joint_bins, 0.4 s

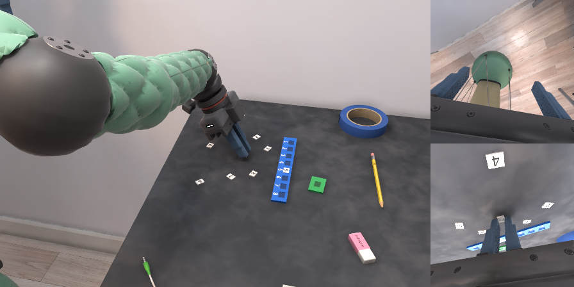R joints 55 57 -85 96 36 -74 -68, 772 -474 783, 30 -39 -87, 85 53 6, 11. L joints 140 -7 -143 136 109 -19 103, 443 -34 1064, 0 0 -100, 0 -100 0, 110. Torso joints 804. Camera 254 -1096 1390, 47 66 -59, 81 -59 -2

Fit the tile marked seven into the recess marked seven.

130 122 140 109 154 91 176 0 128 128 128 128 128 128 128 255 128
